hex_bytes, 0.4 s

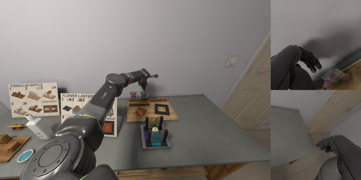R 375 108 112, 0 100 0, 70 0 72, 96, tips 15 -12 123, 21 106 124, 4 106 125, -13 107 122, -28 104 102. L 71 472 747, 0 100 0, 3 0 -100, 20, tips 15 -29 124, 24 -64 126, 6 -64 125, -10 -41 66, -21 -40 59. Base. Head 44 31. Camera 629, -1 55 84, 100 3 0

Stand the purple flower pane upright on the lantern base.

8008008008008008000008008008008008008008008008008008008008008008008007FA905800800800CBF800800800800800800800800800800800800800800800800800800800800
